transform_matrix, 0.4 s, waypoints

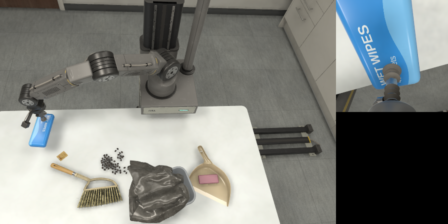R 220 -565 126, 0 0 -100, -11 -99 0, 0. Camera 887 -152 1266, -52 13 -85, 9 99 10
matrix: 0.993 -0.115 -0.002 0.220 -0.115 -0.993 -0.001 -0.565 -0.002 0.001 -1.000 0.126; gripper: 0.000

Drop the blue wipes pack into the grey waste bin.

matrix: 0.956 0.286 -0.061 0.254 0.286 -0.958 -0.016 -0.455 -0.063 -0.003 -0.998 0.200
